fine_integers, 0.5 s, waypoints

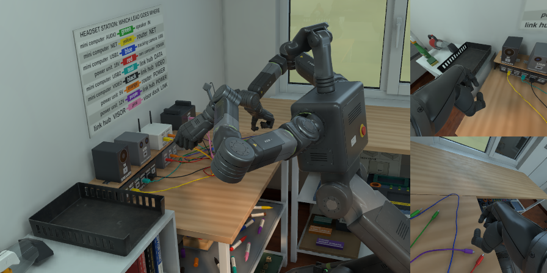R 413 -227 118, 23 -13 -97, -43 -90 2, 7, tips 18 31 106, 18 62 108, 6 43 74, -10 40 66, -21 39 60. L 401 336 268, 35 -22 -91, -53 -85 0, 7, tips 17 -31 107, 18 -62 108, 6 -43 74, -10 -40 66, -22 -39 60. Base. Camera -467 1540 907, 51 -77 -38, -84 -53 -6
41345,-22685,11758,29672,-6654,3873,666,1779,3113,10596,1782,6236,10759,649,4321,7405,-985,4049,6564,-2120,3899,5962,40059,33576,26757,28493,-8082,6105,652,1732,-3142,10665,1779,-6246,10764,595,-4343,7374,-984,-4019,6607,-2172,-3867,5961,0,0,0

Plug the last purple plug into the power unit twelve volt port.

36895,-16968,5109,31180,-3308,935,621,1765,3114,10617,1769,6257,10749,644,4341,7352,-1001,4058,6511,-2093,3891,5966,40049,33576,26763,28491,-8085,6114,645,1707,-3149,10659,1738,-6275,10747,584,-4367,7411,-1003,-4025,6651,-2155,-3860,5959,0,0,0
